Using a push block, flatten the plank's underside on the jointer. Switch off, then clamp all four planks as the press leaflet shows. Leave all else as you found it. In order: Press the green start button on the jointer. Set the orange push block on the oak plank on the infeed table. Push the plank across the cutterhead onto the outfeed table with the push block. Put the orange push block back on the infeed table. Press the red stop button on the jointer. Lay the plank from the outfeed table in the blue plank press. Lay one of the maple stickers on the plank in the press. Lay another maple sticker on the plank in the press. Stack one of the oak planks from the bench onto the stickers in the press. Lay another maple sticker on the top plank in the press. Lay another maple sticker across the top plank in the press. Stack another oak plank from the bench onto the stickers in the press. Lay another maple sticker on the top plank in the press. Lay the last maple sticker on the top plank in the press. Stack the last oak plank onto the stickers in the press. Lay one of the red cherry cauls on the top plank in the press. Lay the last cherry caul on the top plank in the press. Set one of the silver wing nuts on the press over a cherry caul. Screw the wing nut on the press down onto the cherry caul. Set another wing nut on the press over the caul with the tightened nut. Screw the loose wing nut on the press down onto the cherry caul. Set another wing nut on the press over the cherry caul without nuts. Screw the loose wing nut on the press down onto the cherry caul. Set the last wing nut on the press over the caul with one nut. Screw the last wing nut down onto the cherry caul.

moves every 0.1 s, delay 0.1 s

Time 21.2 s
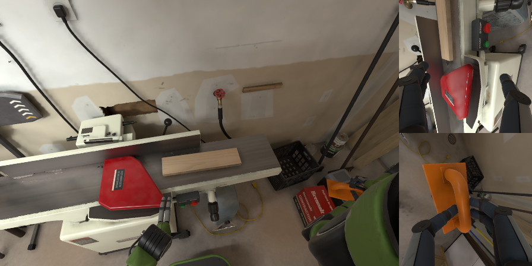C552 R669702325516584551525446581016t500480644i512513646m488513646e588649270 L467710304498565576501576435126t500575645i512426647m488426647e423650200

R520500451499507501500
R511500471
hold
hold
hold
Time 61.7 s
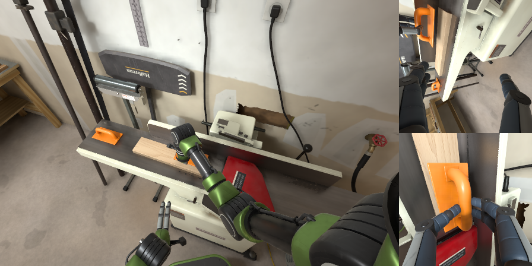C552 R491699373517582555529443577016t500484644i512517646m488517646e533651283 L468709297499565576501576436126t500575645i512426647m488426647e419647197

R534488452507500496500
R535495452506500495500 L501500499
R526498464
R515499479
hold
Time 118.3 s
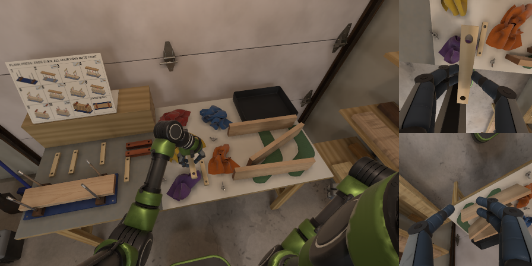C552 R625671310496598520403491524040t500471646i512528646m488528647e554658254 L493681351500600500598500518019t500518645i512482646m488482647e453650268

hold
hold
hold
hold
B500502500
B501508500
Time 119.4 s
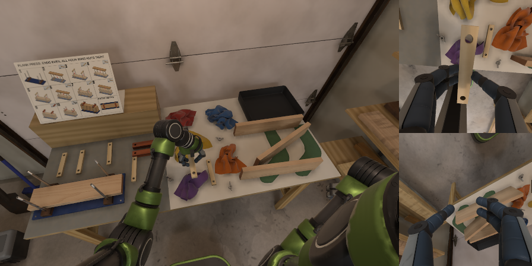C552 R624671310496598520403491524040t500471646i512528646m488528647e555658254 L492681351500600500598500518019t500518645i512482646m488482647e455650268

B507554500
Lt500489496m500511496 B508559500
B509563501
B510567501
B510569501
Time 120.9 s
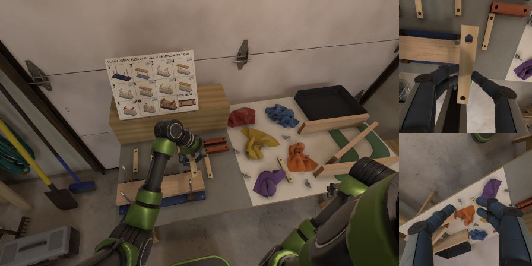C552 R626671310496598520403491524040t500471646i512528646m488528647e557658254 L494681351501600500598499518019t500518645i512482646m488482646e456650268

B503524500
B502516500
B501507500
hold
hold
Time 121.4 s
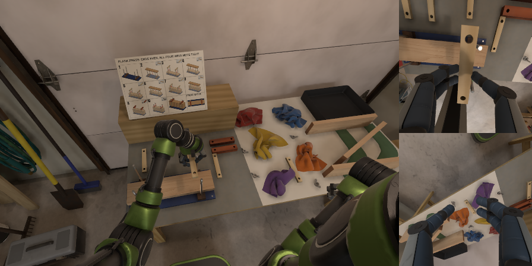C552 R625671310496598520403491524040t500471646i512528646m488528647e555658254 L493681351501600500598499518019t500518645i512482646m488482646e454650268

hold
hold
hold
L490502499
L485504499
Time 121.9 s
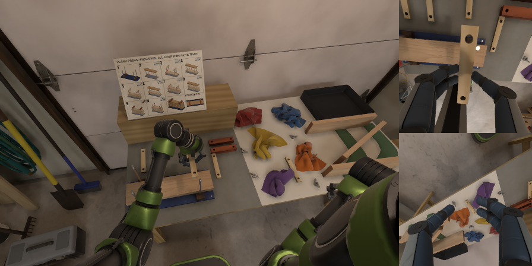C552 R625671310496598520403491524040t500471646i512528646m488528647e554658254 L493681351500600500598500518019t500518645i512482646m488482646e453650268

L486504500
hold
hold
hold
hold
hold
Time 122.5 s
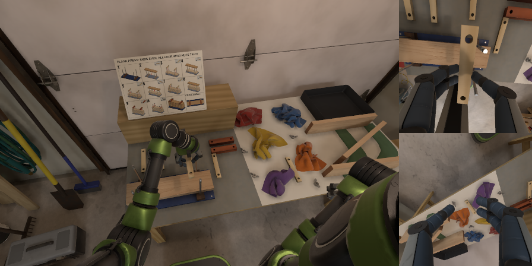C552 R625671310496598520403491524040t500471646i512528646m488528647e554658254 L489683351500600500598500518019t500518645i512482646m488482646e452651268

hold
L499499498
L499498498
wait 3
L509501496
L519502493
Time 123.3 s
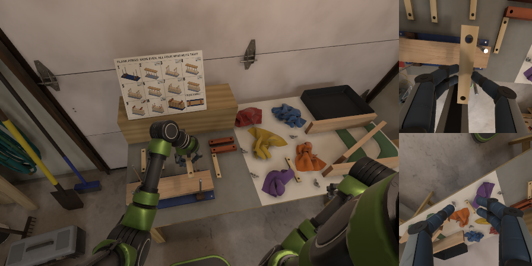C552 R625671310496598520403491524040t500471646i512528646m488528647e554658254 L490683351500600500598500518019t500518645i512482646m488482646e452651267

L527503490
L529504490500501500500
L521506492
L512508495
L504509497
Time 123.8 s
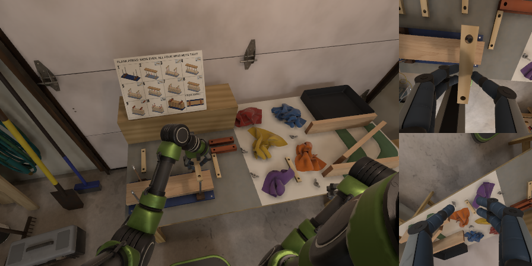C552 R625671310496598520403491524040t500471646i512528646m488528647e554658254 L499685348500600500599500517019t500518645i512482646m488482646e454651266

L500510498
L499511499
L499511499
hold
hold
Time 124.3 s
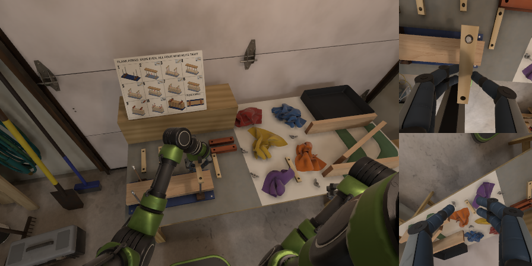C552 R625671310496598520403491524040t500471646i512528646m488528647e554658254 L499689348500600500599500517019t500518645i512482646m488482646e455651265

hold
hold
L499513499
L499526499
L499539498501500498500
L498545498501500496500
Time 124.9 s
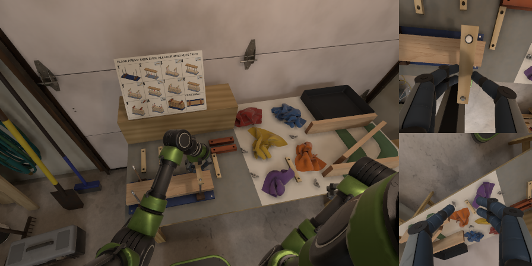C552 R625671310496598520403491524040t500471646i512528646m488528647e554658254 L499694348500600500599500517019t500518645i512482646m488482646e454652264

L498548498502500494500
L498550498502500492500
L498549498502500492500
L498547499502499493500
L498543499501499495500
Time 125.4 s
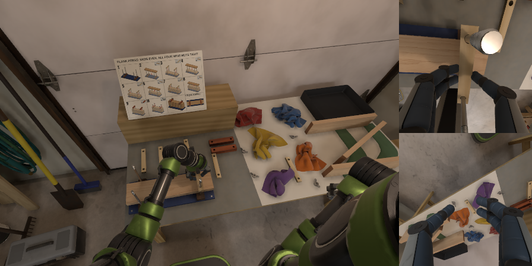C552 R625671310496598520403491524040t500471646i512528646m488528647e554658254 L499715348510600501598490517019t500518645i512482646m488482646e452653262

L499537499
L499525499
hold
hold
hold
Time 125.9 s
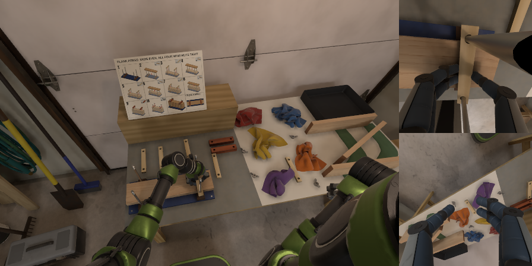C552 R625671310496598520403491524040t500471646i512528646m488528647e554658254 L499725348512599502598488518019t500518645i512482646m488482646e452652263

hold
Lt500492498i500508498m500509497
Lt500497499i500503499m500503499
Lt500501500i500499500m500499500
Lt500502500i500498500m500498500
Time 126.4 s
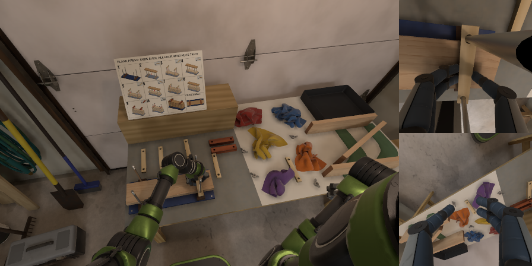C552 R625671310496598520403491524040t500471646i512528646m488528647e554658254 L499725348512599502598488518021t500519645i512481647m488481647e452652263

Lt500503500i500496500m500497500
Lt500504500i500495500m500496500
Lt500506500i500493500m500493500
Li500493500m500493500
Li500493500m500493500
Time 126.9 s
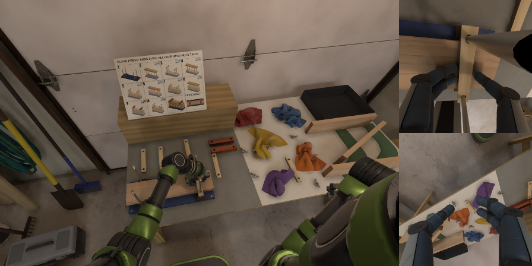C552 R625671310496598520403491524040t500471646i512528646m488528647e554658254 L499725348512599502598488518035t500526646i512474646m488475646e452652263

hold
Li500496501
hold
L499497499i500498501m500498501
L499478499m500499501
L499456499i500499501m500501501
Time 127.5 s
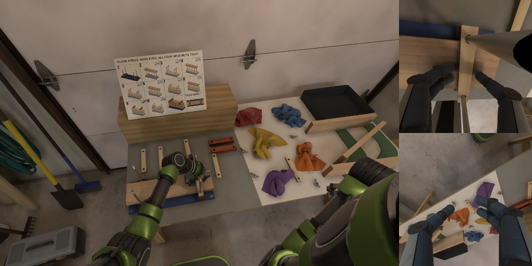C552 R625671310496598520403491524040t500471646i512528646m488528647e554658254 L499724348512599502598488518039t500527646i512471647m488471647e452653263

L500438499500500501500i500502500m500503500
L500430498i500503500
L500428498499501504500
L500427498499500507500
L501427499498500509500
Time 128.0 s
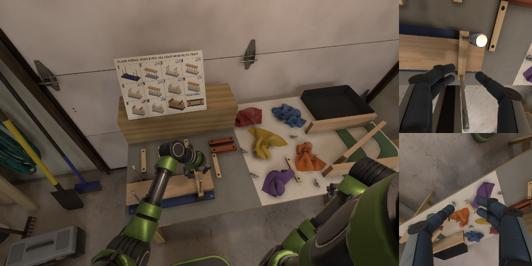C552 R625671310496598520403491524040t500471646i512528646m488528647e554658254 L499698348509600502598491517037t500527646i512473647m488473647e452653262

L501431499498500509500i500501500
L500449499498500507500
hold
hold
L499496499
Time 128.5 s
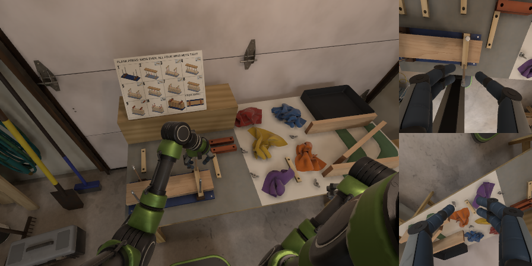C552 R625671310496598520403491524040t500471646i512528646m488528647e554658254 L499680348500600500598500517036t500527646i512474647m488473647e455650267

hold
hold
B500499499
B504492492
B511480478
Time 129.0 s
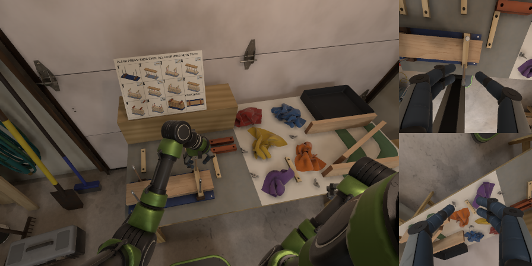C552 R625671311496598520403491524040t500471646i512528646m488528647e555658255 L500679349500600500598500517036t500527646i512474647m488473647e456650268

B517466463
B522456452
B525450446
B525449446
B522454451
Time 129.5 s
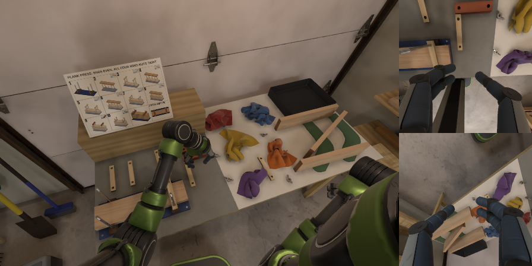C552 R625672310496598520403491524040t500471646i512528646m488528647e553658253 L499680348500600499598500517036t500527646i512474647m488473647e455650266

B517465461
B511478474
hold
hold
hold
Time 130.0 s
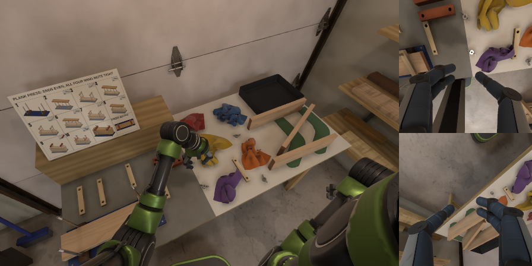C552 R623671310496598520403491524040t500471646i512528646m488528647e552658253 L497679347500600500598500517036t500527646i512474647m488473647e453651266

hold
L504500502
hold
hold
hold
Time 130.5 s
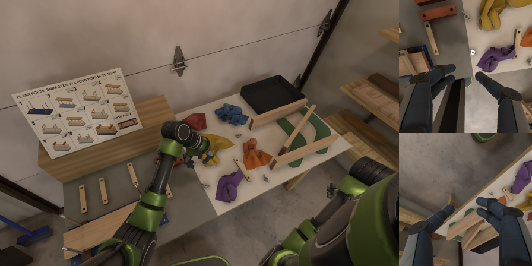C552 R625672310496598520403491524040t500471646i512528646m488528647e553658253 L499679348500600500598500517036t500527646i512474647m488473647e455650267

hold
hold
hold
hold
hold
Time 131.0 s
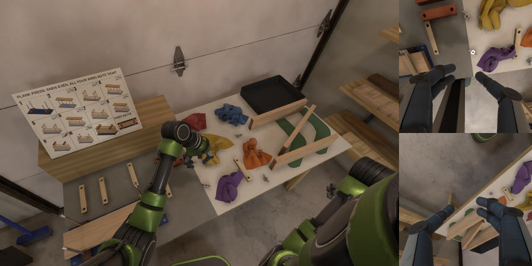C552 R625671310496598520403491524040t500471646i512528646m488528647e554658254 L499679348500600500598500517036t500527646i512474647m488473647e456650268

L497502500t500501500
L483514505500498500500
L467528510500495500500
L454540513500493499500
L448545513500492499500
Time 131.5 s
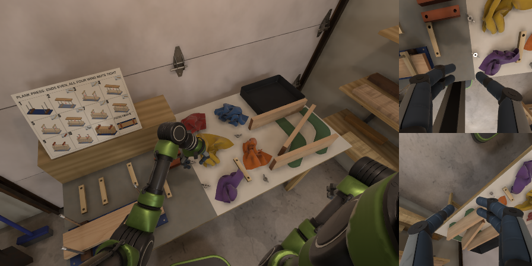C552 R625671310496598520403491524040t500471646i512528646m488528647e554658254 L491686351500600499598500521037t500528646i512474647m488473647e452651267

L446547511501491500500
L445548507501491500500
L445548503501491501500
L445548500501491501500
L445548496501491501500
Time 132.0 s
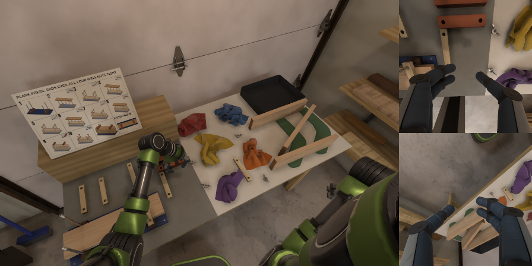C552 R625671310496598520403491524040t500471646i512528646m488528647e554658254 L470705354500600500595500533037t500528646i512474647m488473647e446653263

L448545494501491501500
L461533493
hold
L491507497
hold
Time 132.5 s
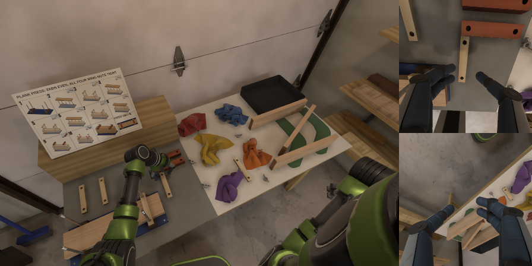C552 R625671310496598520403491524040t500471646i512528646m488528647e554658254 L457717353500600500592500540037t500528646i512474647m488473647e443654260

hold
L500499499
L499502500
L497520502
L495539504500499500500
L494550504
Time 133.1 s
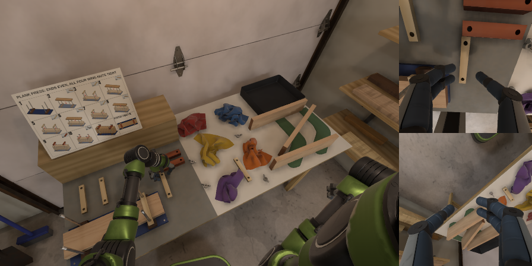C552 R625671310496598520403491524040t500471646i512528646m488528647e554658254 L456721353500600500592500540037t500528646i512474647m488473647e442653261

L495549503
L496542501
L498533500
L499522499
hold
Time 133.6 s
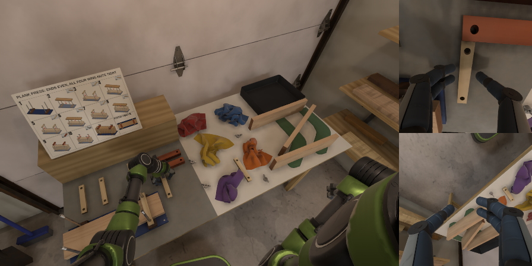C552 R625671310496598520403491524040t500471646i512528646m488528647e554658254 L455739355500600500591500541037t500528646i512474647m488473647e442651267

hold
hold
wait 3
Lt500495500i500506500m500506500
hold
Lt500495500i500506500m500506500
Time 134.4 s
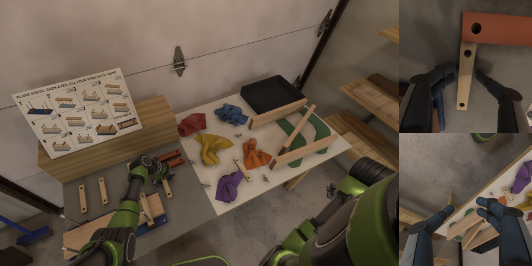C552 R625671310496598520403491524040t500471646i512528646m488528647e554658254 L455740355499600500591500541033t500526646i512476647m488476647e442651268

Lt500495500i500506500m500506500
Lt500495500i500506500m500506500
Lt500495500i500506500m500506500
Lt500499499i500502499m500501499
Lt500494498i500505498m500504498
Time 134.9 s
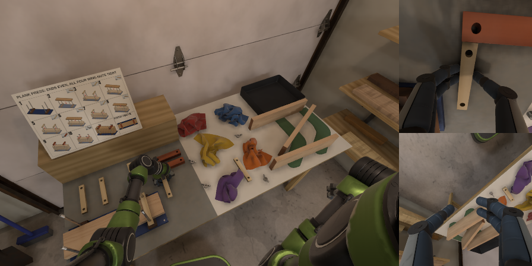C552 R625671310496598520403491524040t500471646i512528646m488528647e554658254 L455740355499600500591500541021t500521645i512483647m488482647e442651268

Lt500489496i500508497m500508497
Lt500486495i500510496m500510496
hold
Li500510496
Lm500510497
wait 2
L500480501500500499500
L502460504500501499500
L505444508500502498500
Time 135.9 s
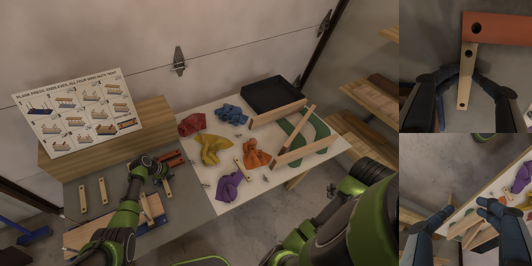C552 R625671310496598520403491524040t500471646i512528646m488528647e554658254 L455738355500600500591500541019t500519645i512483646m488483646e442652266

L509438511500504499500
L513437512500505499500
L516437512500506499500
L518438511500507499500
L520438511500509499500
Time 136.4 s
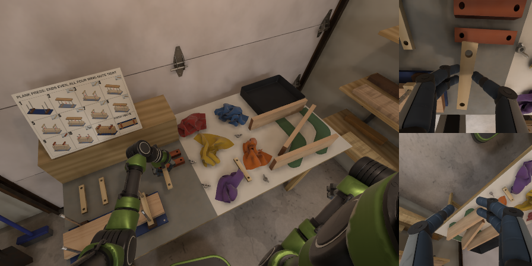C552 R625671310496598520403491524040t500471646i512528646m488528647e554658254 L459714360502600501594498535019t500519645i512483646m488483646e443651267

L521438509500510500500
L522438509499510501500
L521438508499510502500
L520441507500510502500
L515457504500507501500
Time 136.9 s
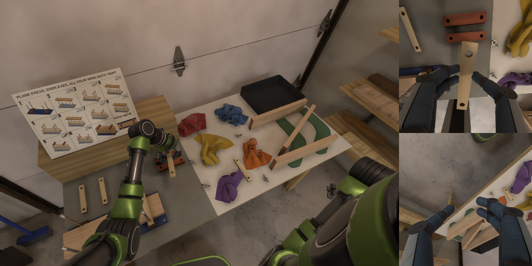C552 R625671310496598520403491524040t500471646i512528646m488528647e554658254 L469687364500600500598500521019t500519645i512483646m488483646e446647275

L508475502
hold
hold
hold
hold
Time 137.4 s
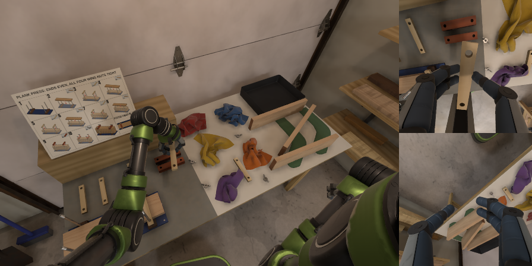C552 R625671310496598520403491524040t500471646i512528646m488528647e554658254 L471681365500600500598500518019t500519645i512483646m488483646e447646278

hold
B498505502
B494514506
B489524511
L495498496 B484532516
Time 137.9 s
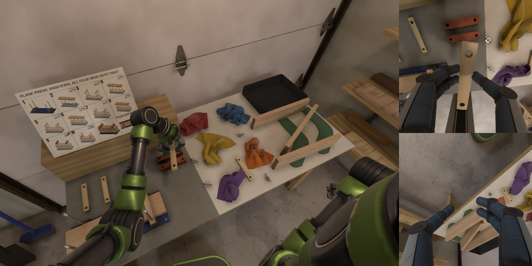C552 R624672309496598520403491524040t500471646i512528646m488528647e553658253 L469681364500600500598501518019t500519645i512483646m488483646e446646277

B481541519
B477548522
B475554525
B472557527
B471560528
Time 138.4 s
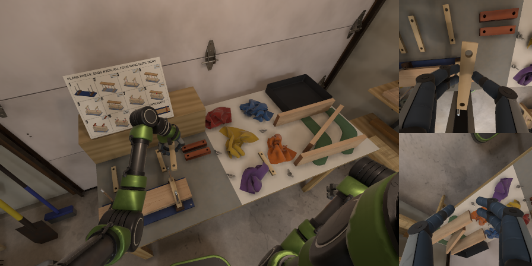C552 R625671310496598520403491524040t500471646i512528646m488528647e554658253 L471681364500600500598500518019t500519645i512483646m488483646e447646277

B470561529
B471561530
B471559529
B473556526
B476551524
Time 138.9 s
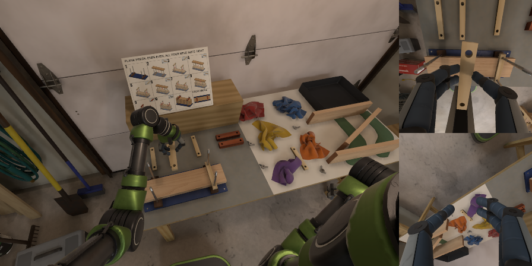C552 R625671310496598520403491524040t500471646i512528646m488528647e555658254 L471681365500600500598500518019t500519645i512483646m488483646e448646278

B479544521
B482537518
B486529514
B491520509
B496510504
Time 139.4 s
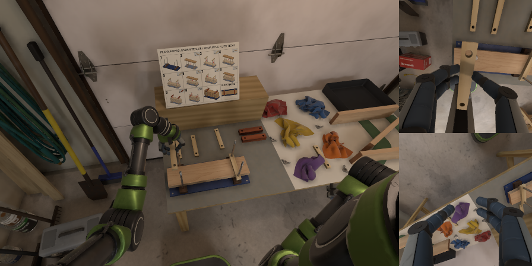C552 R626671311496598520403491524040t500471646i512528646m488528647e556658255 L471681365500600500598499518019t500519645i512483646m488483646e448646279

hold
hold
hold
hold
hold
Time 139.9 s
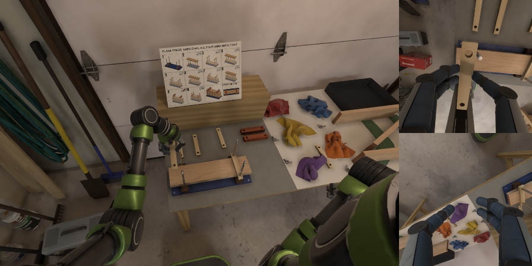C552 R625672310496598520403491524040t500471646i512528646m488528647e553658253 L470681365500600500598500518019t500519645i512483646m488483646e446646277

hold
hold
hold
hold
hold
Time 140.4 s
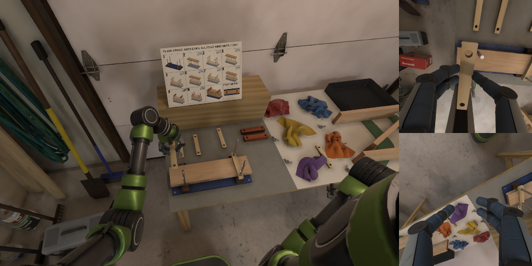C552 R625671310496598520403491524040t500471646i512528646m488528647e554658254 L471681365500600500598500518019t500519645i512483646m488483646e447646278

hold
hold
hold
L500502500500501500500
L501504502
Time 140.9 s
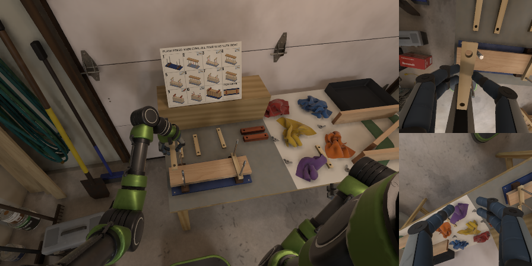C552 R625671310496598520403491524040t500471646i512528646m488528647e554658254 L471681365500600500598500518019t500519645i512483646m488483646e447646278

L501504502
L500503501500501500500
hold
hold
hold
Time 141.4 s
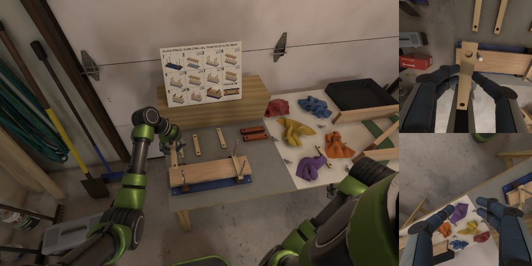C552 R625671310496598520403491524040t500471646i512528646m488528647e554658254 L471683366500600500599500517019t500519645i512483646m488483646e447646278

L507500496
L514501494501499500500
L521502492
L522503491
L516505493500499500500
L509507495
